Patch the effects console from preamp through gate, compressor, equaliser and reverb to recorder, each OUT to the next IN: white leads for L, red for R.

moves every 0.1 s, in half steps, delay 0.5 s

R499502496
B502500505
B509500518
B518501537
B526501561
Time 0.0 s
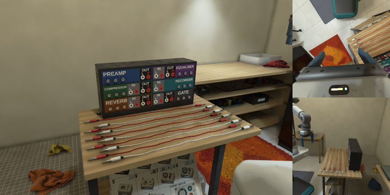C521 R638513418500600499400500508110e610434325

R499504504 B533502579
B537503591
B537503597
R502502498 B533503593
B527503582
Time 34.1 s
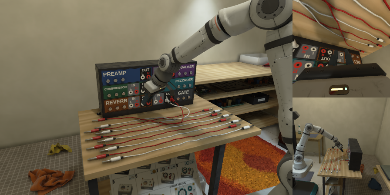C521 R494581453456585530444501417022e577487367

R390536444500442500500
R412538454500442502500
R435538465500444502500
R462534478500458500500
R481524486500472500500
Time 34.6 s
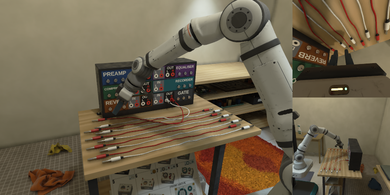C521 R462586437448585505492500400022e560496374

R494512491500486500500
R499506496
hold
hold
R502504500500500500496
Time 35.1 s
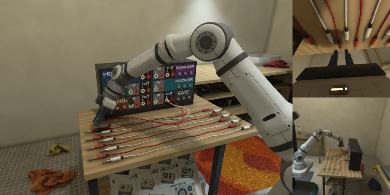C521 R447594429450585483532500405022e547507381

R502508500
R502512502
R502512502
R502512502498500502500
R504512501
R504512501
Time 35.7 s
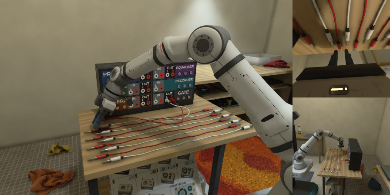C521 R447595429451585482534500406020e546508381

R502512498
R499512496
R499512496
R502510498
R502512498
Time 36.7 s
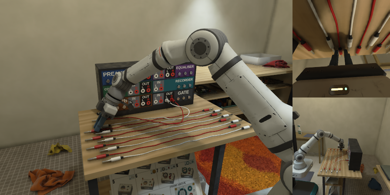C521 R447601430450584481534500406018e545510383

R502502498
hold
hold
hold
hold
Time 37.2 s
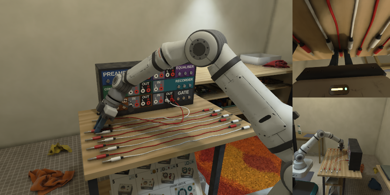C521 R447602430449584481534500406017e545510384

R499502494502498498482
R497504495
hold
hold
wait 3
R501492496
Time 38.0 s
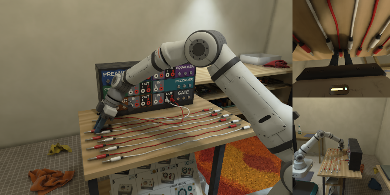C521 R447602430451585481535500406012e544511384

R502476491502504500500
R509446484502516500500
R518422478500532502500
R537406471500546502500
R555406470500554500500
R579418479500558500500
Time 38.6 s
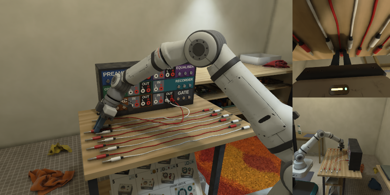C521 R447600430451585482535500406012e545509383

R597436493500558500500
R609458513500560500500
R611478529500560498500
R607500550498560498500
R598516567500560498500
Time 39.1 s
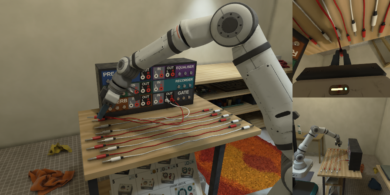C521 R458579424447585503496501400012e562492367

R581534581500560498500
R562548587500560500500
R542558589500562500500
R529560584500560500500
R513552569502554498500
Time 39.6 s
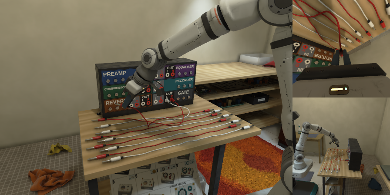C521 R485574434455585528447500415012e579484358

R508544554502548498500
R501530534502532500500
R500520520500516500500
R502510508
R500506500500502500500
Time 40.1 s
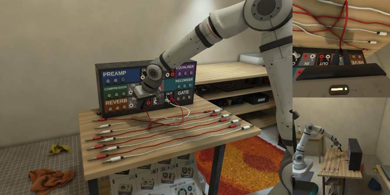C521 R495587455474585546413500451012e571489367

hold
R501502496
hold
hold
R500502498
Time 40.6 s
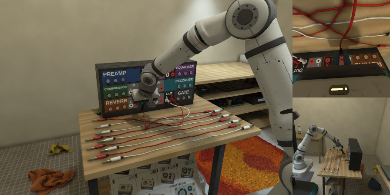C521 R495591461482585550406501465012e567492371

R498502502
R499502506500500502500
R500502508
R498500509502502502500
R497500507
R495500507
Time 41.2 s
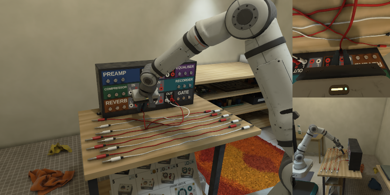C521 R495591461482585550406501465012e566492371

R497500507
R495502507
R497502507
hold
R500500500
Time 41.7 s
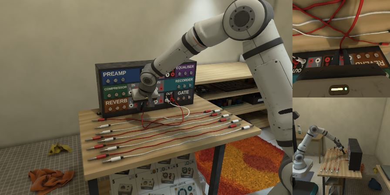C521 R494591464482584551406500466012e566493373

R500500498500500500500
hold
hold
R497502505
R495500515
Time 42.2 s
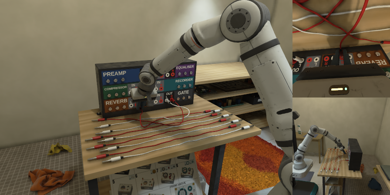C521 R494591466481584550406500466012e565494374

R493500522
R491500526
R489500527
R487502534
R492502528
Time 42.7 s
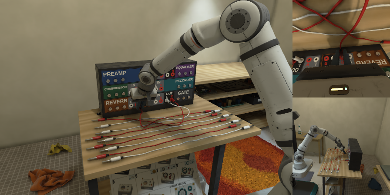C521 R493591467481585550406500466012e564494375

hold
hold
R499500504
R501502496504500501510
R501500494
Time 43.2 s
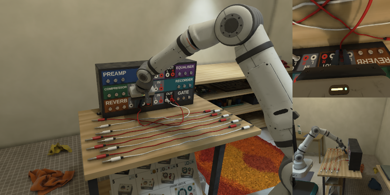C521 R491591471482585549406500466012e562497378

hold
hold
hold
R502496491
R504488483
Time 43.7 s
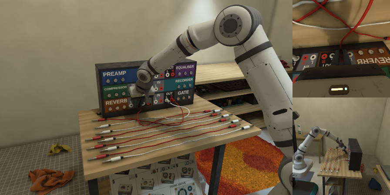C521 R491591471482585549406500465012e563496378

R503474469502494500500
R500464455502484500500
R489460441500468500500
R477464431500452500500
R464476428500444500500
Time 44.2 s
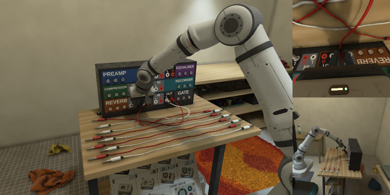C521 R492590470481585550406500465022e563495376

R454486430500442500500
R446496432500440500500
R441504435502440500500
R439512438502440500500
R438518440500440498500
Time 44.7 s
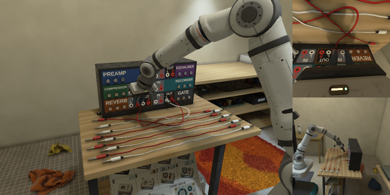C521 R489582458469584544418500443022e570489368

R439522444500440498500
R439528446500440500500
R444536451500440500500
R454540457500440500500
R468538466502440500500
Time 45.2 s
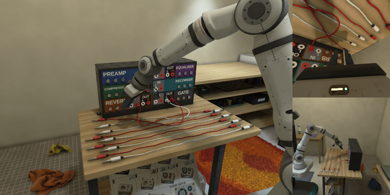C521 R475582442452584523457500410022e568490368

R480534476502444500500
R491526486500458500500
R498520490500472500500
R501510494500486500500
R501504496500494500500
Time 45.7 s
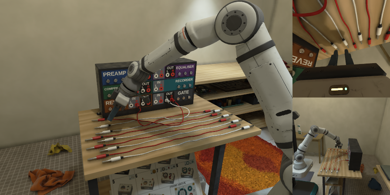C521 R461590430447585496508500400022e558497375

hold
hold
hold
R499512496
R499524496500498500500
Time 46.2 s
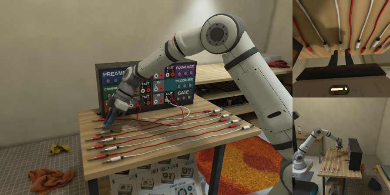C521 R459595428450585481535500406022e554501379

R499534496
R500532498
R501522496
R501512496
R501506496
R500504498
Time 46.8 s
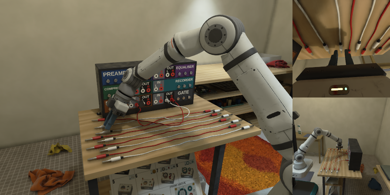C521 R459598427451585480537500407022e552503380

hold
R502500498502500500478
R502502498
hold
hold
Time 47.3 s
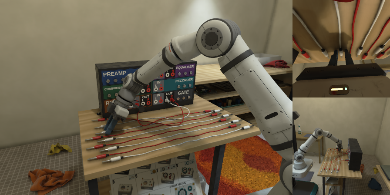C521 R459602427451585480537500407022e552504381

hold
hold
hold
hold
R499492496
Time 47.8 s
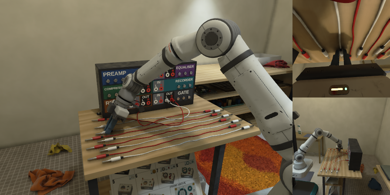C521 R459602427451585481537500407012e552504381

R501478496500504500500
R503452493500516500500
R508432492500532502500
R518414488500546502500
R530408485500556500500
R548414487500558500500
R567428496500560500500
R581450513498560500500
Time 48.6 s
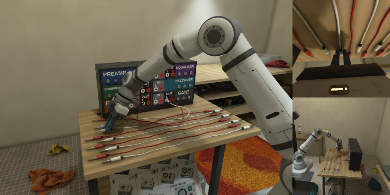C521 R459596427450585484530500405012e556499376

R586472530498560500500
R579502552500560500500
R566522567500562498500
R545542576500562498500
R530552580500562500500
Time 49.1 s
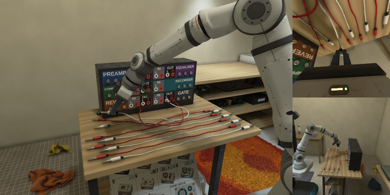C521 R471575426447584510481501402012e573486361

R515556577500560500500
R505554569500560500500
R498548558500556500500
R497538544500548500500
R498524527500532500500
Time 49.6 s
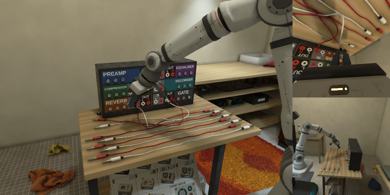C521 R487578442460585535434500424012e575486362

R499516513
R499508504502506500500
hold
hold
hold
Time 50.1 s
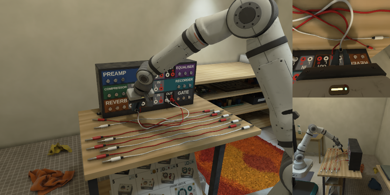C521 R488590457480585549408500462012e564493371

hold
R500502500500500502500
R499500504
R498502509
R496502509
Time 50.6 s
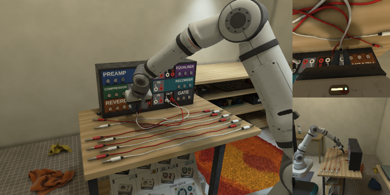C521 R488591459482585550406501466012e563493371

R495502507
R495500507
R497500507
R497502507
R497502507
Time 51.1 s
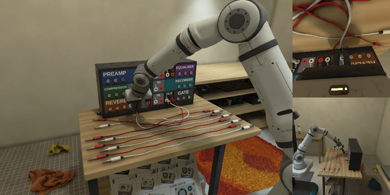C521 R487591461481584550406500466012e562494373

hold
R500500498
hold
hold
R497500507
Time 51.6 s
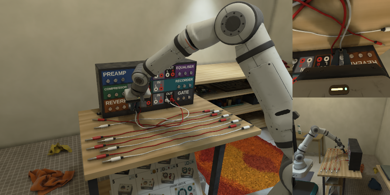C521 R486591464481584550406500466012e561495374

R494500518
R491500524
R489500527
R489500527502500502500
R487502534
hold
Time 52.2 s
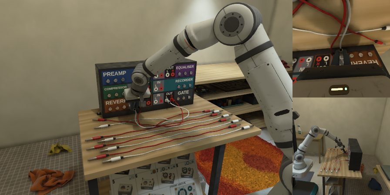C521 R486591465482585550406500466012e560496376

R492500518
hold
hold
R497500507
R500500498507500503510
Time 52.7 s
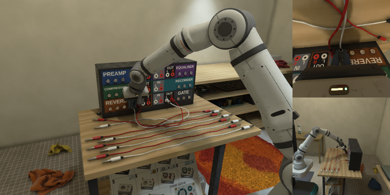C521 R484591469482586549406500466012e558499379

R501500496
hold
hold
R501500494
R505490487
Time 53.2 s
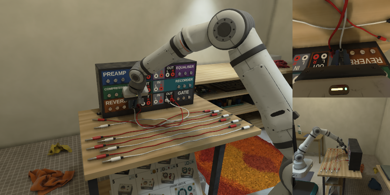C521 R484591469482585549406500466012e559498378

R516478478
R545464470500506500500
R575458467500516500500
R609460472500534500500
R631472480498548500500
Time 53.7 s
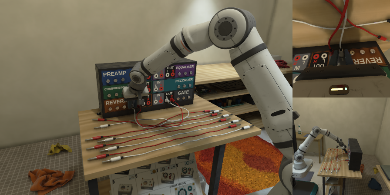C521 R484590469481584550406500466022e559497377

R643486491498556500500
R647496499500558500500
R648504502500560498500
R648510504498560498500
R647514509498560498500
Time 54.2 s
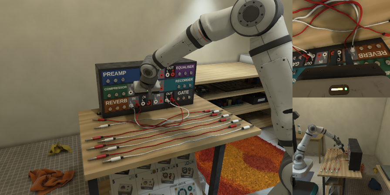C521 R505581463491584553401499486022e572488367

R647518509500560498500
R647520509500560498500
R645524509500560500500
R637532509500560500500
R622536506500560498500
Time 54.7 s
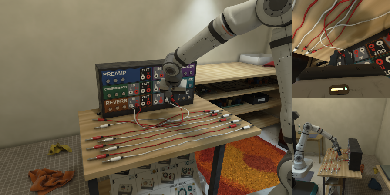C521 R542582464518585550406499535022e583485364

R599538503498560498500
R574538502498556500500
R547532498500544500500
R524522497502528500500
R509512496500514500500
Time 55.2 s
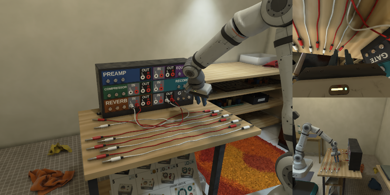C521 R576588466540585534436499577022e587486369

R503506497500506500500
hold
hold
hold
R499510496500500498500
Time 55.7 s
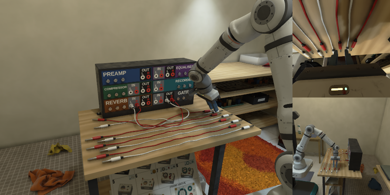C521 R587595466549585519465500594022e587489378

R498520492502502498500
R499530494
R501528496
R502522498
R502514498500500500478
R500506498
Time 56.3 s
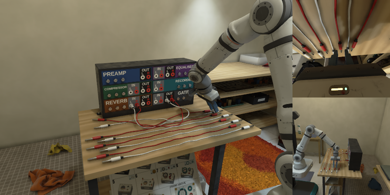C521 R587596466550585518466500594022e586490380

R500504498
R500502498
hold
hold
hold
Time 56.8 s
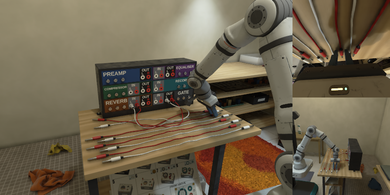C521 R587602466550585518467500594021e585491382

hold
R500490498
R500474498500496500500
R497446497500484500500
R492424493500468500500
R477406489500454500500
R457402483500446500500
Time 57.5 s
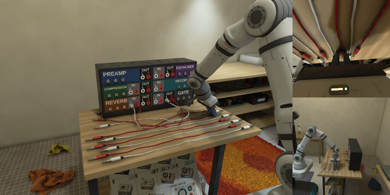C521 R587602466550585518467500594011e585491382

R433416474500442500500
R411436468500440500500
R397462469500440500500
R388482475500440500500
R384502486500440500500
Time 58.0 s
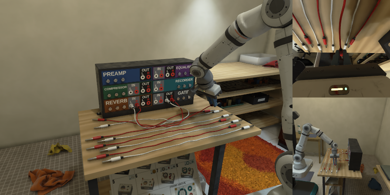C521 R582583464543585532440500580011e590484365

R385520499500440500500
R391538518500440500500
R401550532500440500500
R415556543500440502500
R432558546500442502500
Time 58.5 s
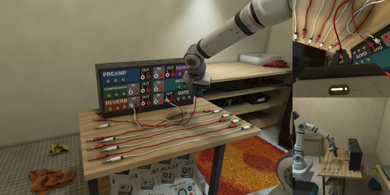C521 R557573458521585549408501539011e592481353

R452552543500446502500
R465542538502454500500
R479528527502470500500
R487518515500486500500
hold
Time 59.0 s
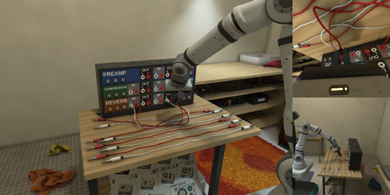C521 R533585466494585552401501487011e584485364

R500506498500498500500
R499504496
hold
hold
hold
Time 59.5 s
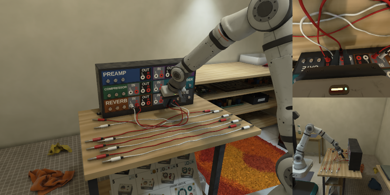C521 R527591473482585550407500465011e581488372

hold
R500500500
R497498505
R495498507500502502500
R495498507
R497500507
R495500507
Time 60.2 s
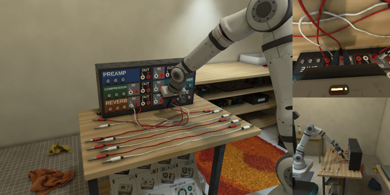C521 R527591473481585549407500464011e581488372

R495500507
R496500509
R496502509
R497502507502500500500
hold
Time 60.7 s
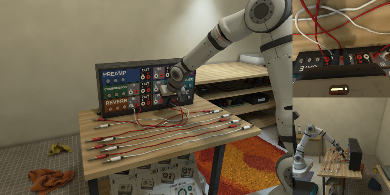C521 R526591476481585550406500465011e580489374

hold
hold
R495500507
R491500516
R491500523
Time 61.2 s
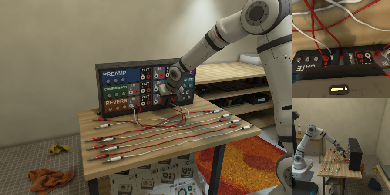C521 R525591478481584550407500465011e579489376

R489500527
R488500529
R485500534
R489500525
hold
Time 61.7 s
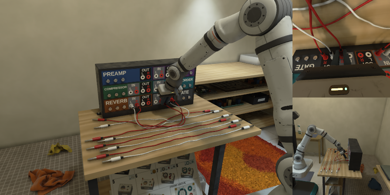C521 R524591481481585550406500465011e578490378

hold
R497500507
R500500498505500503510
R501500496
hold
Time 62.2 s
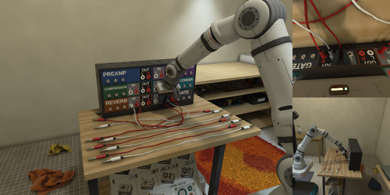C521 R523591483482586548406500465011e577492380

hold
R501498496502500500500
R502492491
R507484484
R519472473500504500500
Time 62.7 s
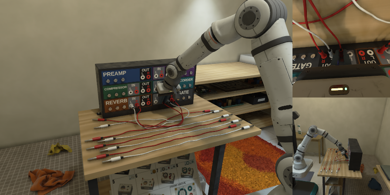C521 R523591483481585549406500465021e577491379

R535462466500512500500
R559460461500528500500
R579466460500544500500
R593478465500556500500
R598486470500560500500
